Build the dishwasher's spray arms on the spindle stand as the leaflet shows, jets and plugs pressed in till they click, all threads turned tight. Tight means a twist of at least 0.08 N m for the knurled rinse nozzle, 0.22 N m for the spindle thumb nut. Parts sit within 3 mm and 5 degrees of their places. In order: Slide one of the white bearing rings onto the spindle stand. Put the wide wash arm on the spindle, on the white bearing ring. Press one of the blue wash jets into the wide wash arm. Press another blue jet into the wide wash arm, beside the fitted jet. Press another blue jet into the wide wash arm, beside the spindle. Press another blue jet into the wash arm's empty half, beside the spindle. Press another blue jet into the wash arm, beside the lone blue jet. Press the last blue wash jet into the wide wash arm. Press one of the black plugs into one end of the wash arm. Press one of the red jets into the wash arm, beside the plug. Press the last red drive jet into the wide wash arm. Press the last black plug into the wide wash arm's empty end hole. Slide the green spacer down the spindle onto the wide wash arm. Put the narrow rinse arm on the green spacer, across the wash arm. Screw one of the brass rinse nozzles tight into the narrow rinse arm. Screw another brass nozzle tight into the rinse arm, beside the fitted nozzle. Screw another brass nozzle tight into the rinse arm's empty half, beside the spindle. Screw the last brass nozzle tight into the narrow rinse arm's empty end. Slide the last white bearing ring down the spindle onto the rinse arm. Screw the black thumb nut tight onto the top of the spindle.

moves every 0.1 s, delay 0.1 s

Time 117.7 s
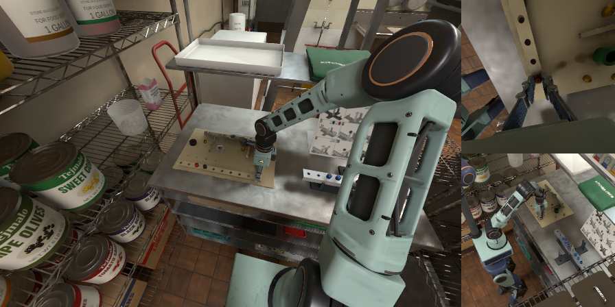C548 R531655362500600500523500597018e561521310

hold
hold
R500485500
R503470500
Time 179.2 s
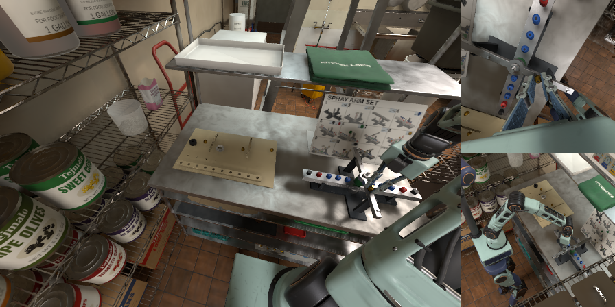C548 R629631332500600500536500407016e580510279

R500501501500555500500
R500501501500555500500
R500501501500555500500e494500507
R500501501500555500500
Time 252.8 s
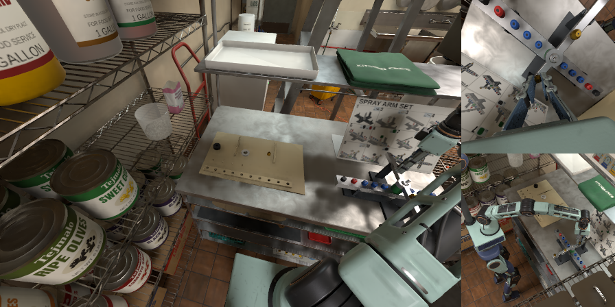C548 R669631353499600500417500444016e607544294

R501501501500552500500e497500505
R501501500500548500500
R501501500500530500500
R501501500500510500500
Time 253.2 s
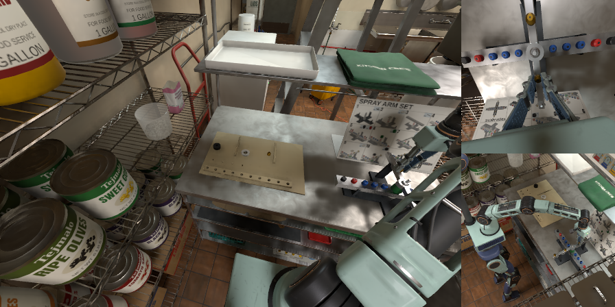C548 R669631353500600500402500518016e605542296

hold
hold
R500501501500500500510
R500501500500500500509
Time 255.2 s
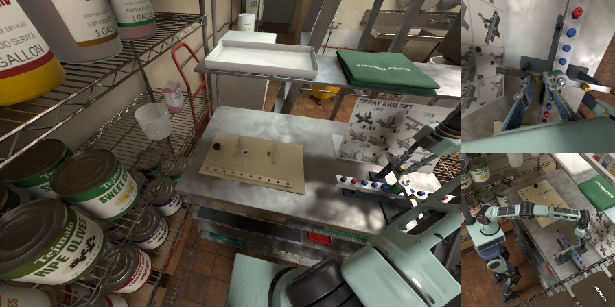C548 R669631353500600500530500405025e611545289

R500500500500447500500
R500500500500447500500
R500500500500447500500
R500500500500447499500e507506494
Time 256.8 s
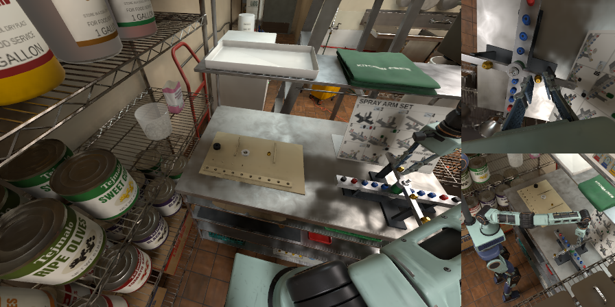C548 R669630353499600500461500592025e618554282

hold
hold
hold
R499500500500500500475
hold
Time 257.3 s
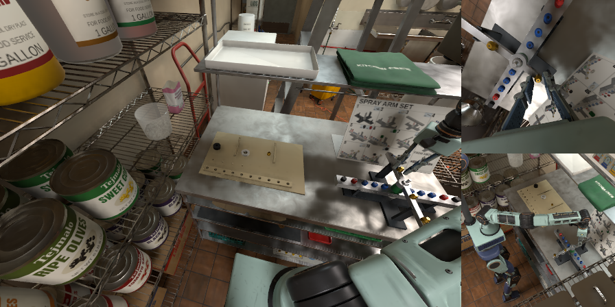C548 R669630353500600500438500578025e618554281

hold
hold
hold
hold
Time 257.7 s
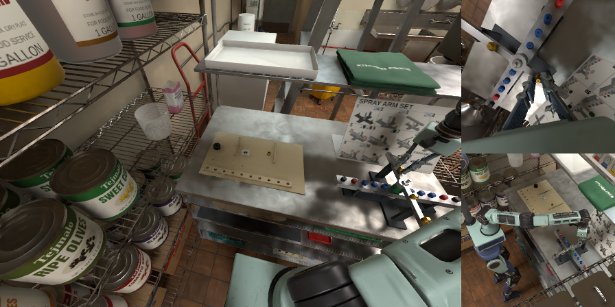C548 R669630353500600500438500578016e618554281

R500500500500504500500
R501500500500523501500e500502500
R501500500500543501500
R500500501500551500500
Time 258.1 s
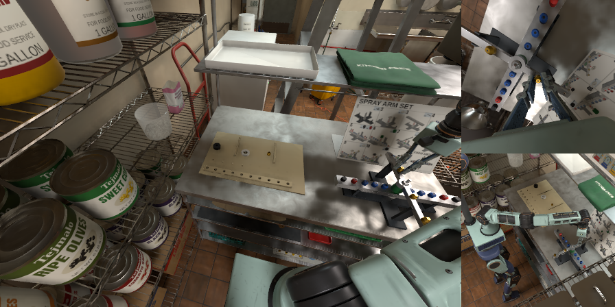C548 R669631353500600500450500587016e618555281

R500500501500554500500
R500500501500554500500e497495502
R500500500500553500500
R500500500500553500500
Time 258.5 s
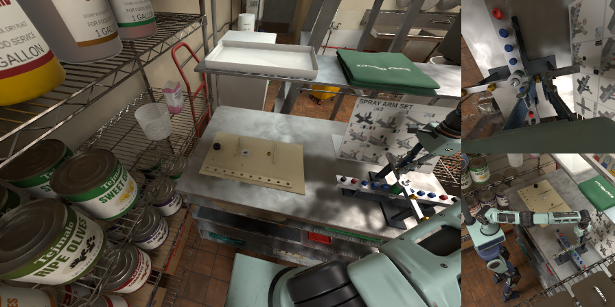C548 R669631353500600500528500596016e617552283

R500500500500554500500
R500500501500553500500e497497504
R500500501500554501500
R500500501500554501500
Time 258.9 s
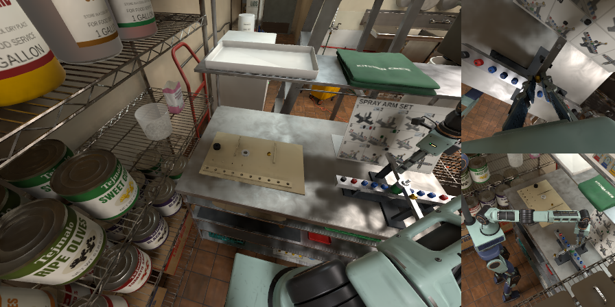C548 R669631353500600500589500546016e615550284

R500500501500554500500
R500500501500554500500
R500500501500554500500
R500500501500555500500e497497504
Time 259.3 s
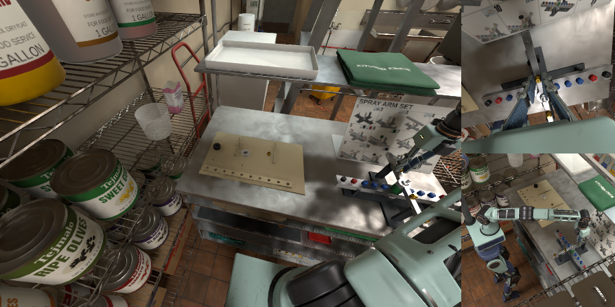C548 R669631353500600500594500466016e613547287

R500500501500553500500
R500500501500553501500
R500500501500554501500
R500500501500554500500
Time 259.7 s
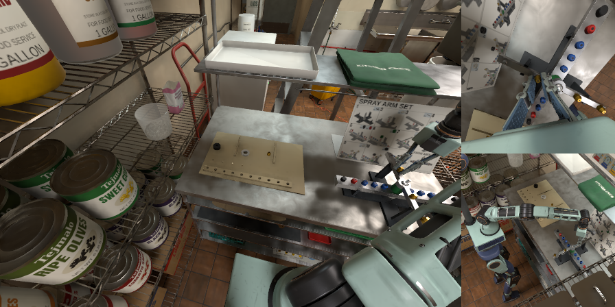C548 R669631353500600500539500408016e611546289

R500500500500553500500
R500500500500554500500e496496503
R500500500500554500500
R500500501500554500500
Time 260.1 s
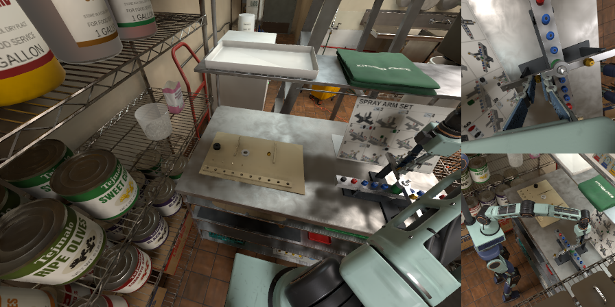C548 R669631353499600500459499409016e609545291

R500500501500554500500
R500500500500554500500
R500500500500554500500
R500500500500553500500e495498505
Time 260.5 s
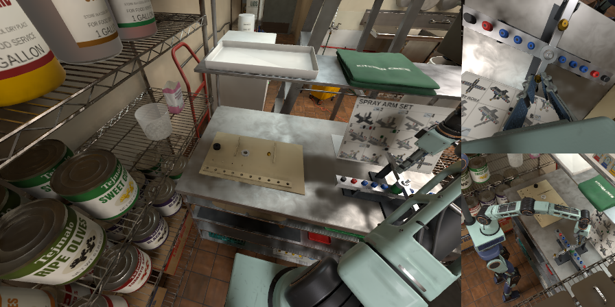C548 R669631353499600500405499468016e606543295

R500500500500550500500
R500500500500532500500
hold
hold
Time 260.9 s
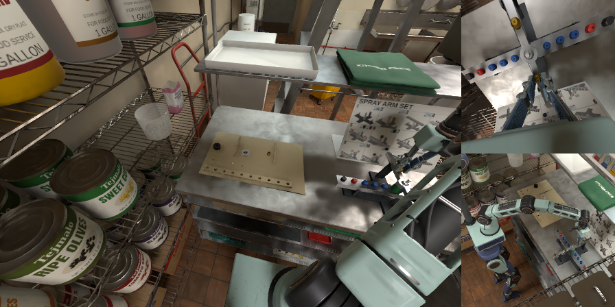C548 R669631353500600500406500535016e604542297

hold
R500500500500500500510
R500500500500500500509
hold
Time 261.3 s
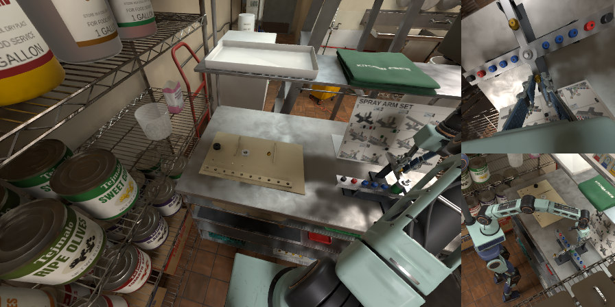C548 R669631353500600500407500536018e604542297

hold
R500500500500488500500
R500500500500467500500
R500501500500452500500
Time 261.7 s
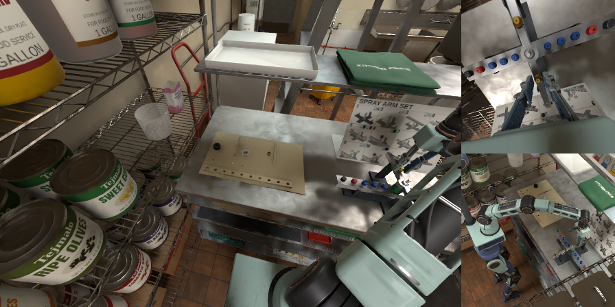C548 R669631353500600500402500522025e604542296

R500501500500447500500e508503492
R500500500500447499500
R501499500500448499500
R500500500500447500500
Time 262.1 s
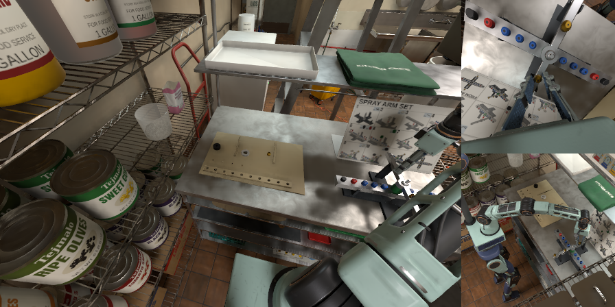C548 R669631353500600500416500446025e607543294

R500500500500447500500
R500500499500447500500e507505492
R500500500500448500500
R500501500500447500500
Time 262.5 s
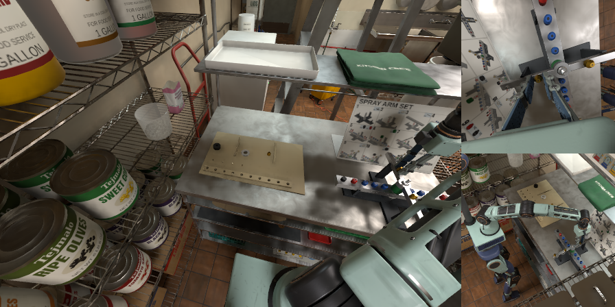C548 R669631353500600500482500402025e609544291

R500500500500447500500
R500500500500448500500
R500500500500448500500e506505493
R500500500500448500500
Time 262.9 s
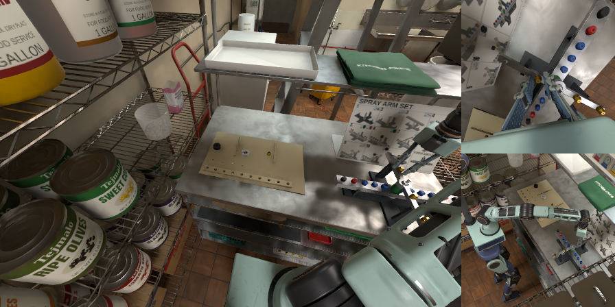C548 R669631353500600500558500419025e611546289

R500500500500447499500
R500500500500447499500
R499500500500447500500
R500500500500447500500e507508494
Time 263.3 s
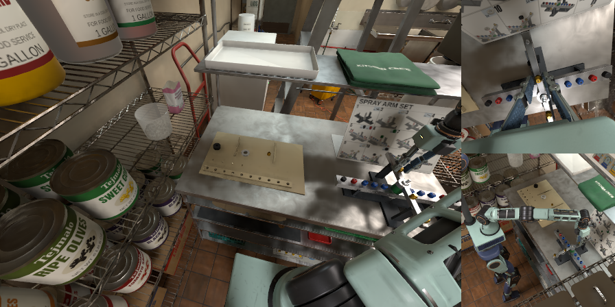C548 R669631353500600500599500486025e613548286

R500500500500447500500
R500500500500448500500
R500500500500448500500
R500500500500447500500
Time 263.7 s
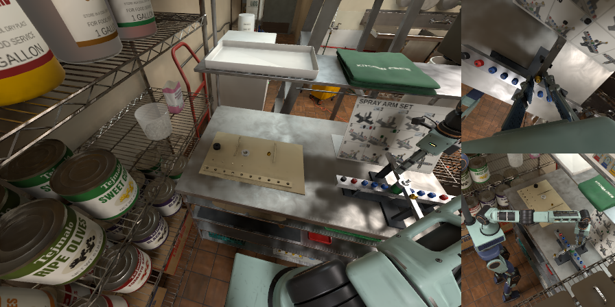C548 R669631353500600500579500562025e616550284

R500500500500447499500
R500501501500448500500e504507495
R500501500500448500500
R501500500500448500500
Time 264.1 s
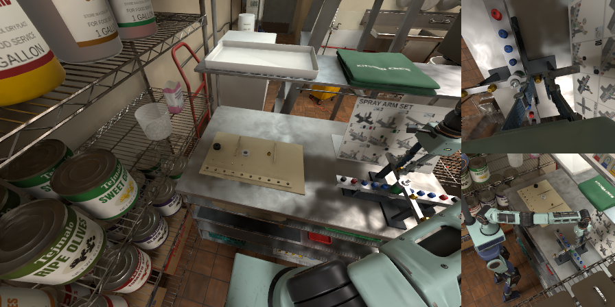C548 R669631353500600500510500599025e617553283

R500499500501447500500
R500500500500459500500
R500500499500480500500
hold
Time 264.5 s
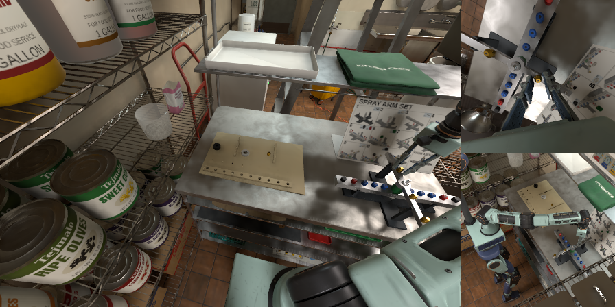C548 R669631353499600500446500584025e618555282

R500500500
hold
R500500500500500500475
R500500500
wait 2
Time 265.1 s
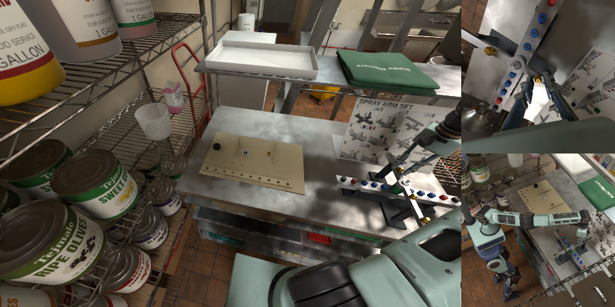C548 R669631353499600500445500584025e619555281

hold
hold
hold
hold
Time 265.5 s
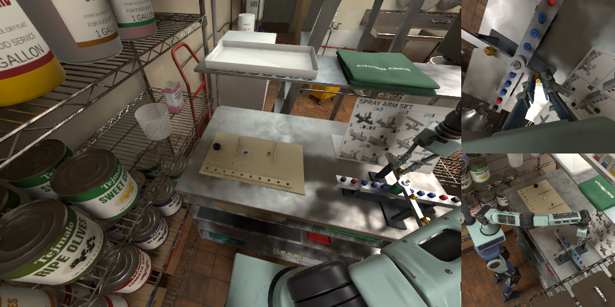C548 R669631353499600500445500584017e619555281

R500500500500512500500e501502499
R500500500500534500500
R500500500500548500500
R500500500500553500500
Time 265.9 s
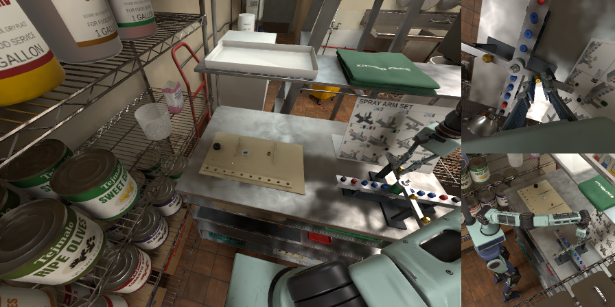C548 R669631353500600500466500594016e618555281

R500500500500553500500
R500500500500553500500e498496504
R500500501500552501500
R500500501500553501500
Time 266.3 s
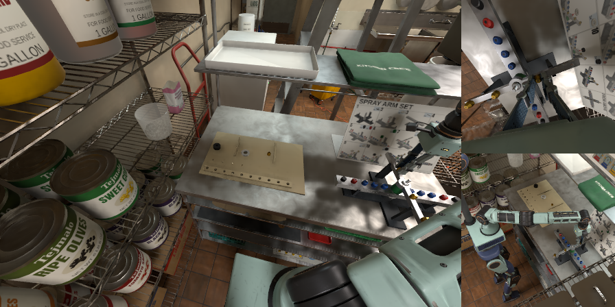C548 R669631353500600500545500589016e617552283

R500500501500553500500
R500500501500553500500
R500500501500554500500e497497504
R500500501500553500500
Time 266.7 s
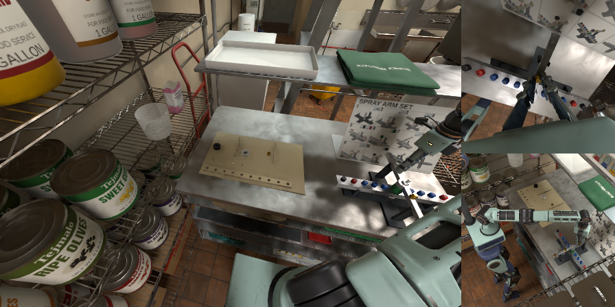C548 R669631353500600500596500529016e615549285

R500500501500553501500
R500500501500553501500
R500500501500553500500
R500500501500553500500
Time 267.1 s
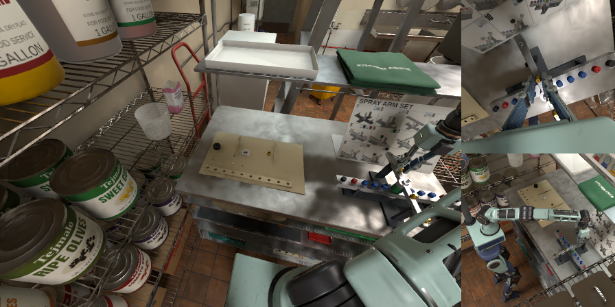C548 R669631353500600500587500451016e613547287

R500500501500553500500e497497504
R500500501500553500500
R500500500500553501500
R500500501500553501500
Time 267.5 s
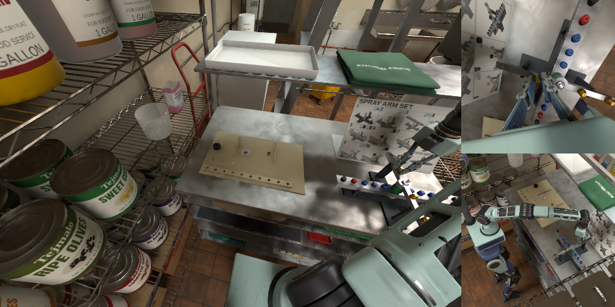C548 R669631353500600500524500403016e611546289

R500500500500553500500
R500500500500552499500
R500500500500553500500e496497504
R500500500500553500500
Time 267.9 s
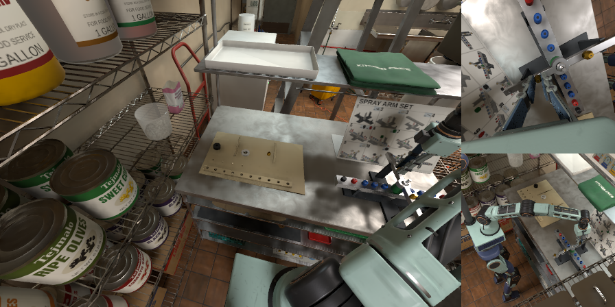C548 R669631353500600500447500415016e608544292

R500500500500553500500
R500500500500553500500
R500500500500554500500
R500500500500553500500
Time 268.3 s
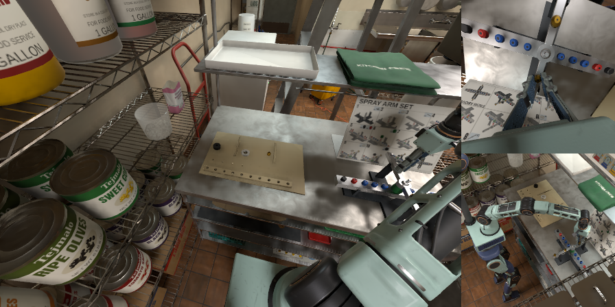C548 R669631353500600500402500480016e606543295

R500500500500540500500e498499504
R500500500500519500500
hold
hold
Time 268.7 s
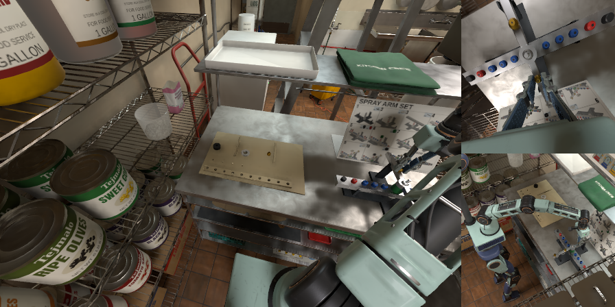C548 R669631353500600500407500536016e604542296

R500500500500500500510
R500500500500500500508
hold
hold
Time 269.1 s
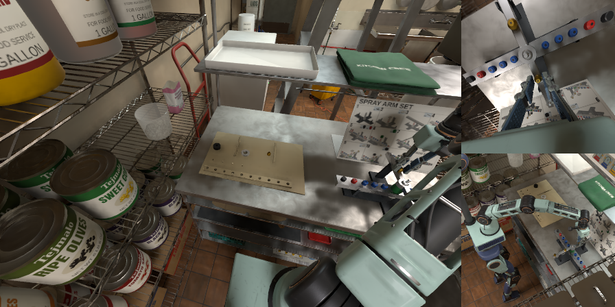C548 R669631353500600500407500537025e604542296

R500500500500497500500
R500500500500479500500
R500501500500460500500
R500501500500452500500
